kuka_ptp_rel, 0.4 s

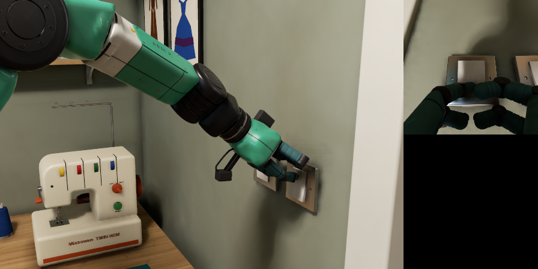R joints -67 32 85 -49 23 -29, 404 615 1264, 55 53 -64, -70 71 -2, 0, tips 0 0 147, 18 11 108, -18 11 108, -18 -11 108. Torso joints 929. Camera 494 -124 1505, -33 92 -22, 94 34 0

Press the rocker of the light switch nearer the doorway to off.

PTP_REL {A1 -0.28, A2 -1.23, A3 1.80, A4 -0.20, A5 -0.12, A6 0.70}
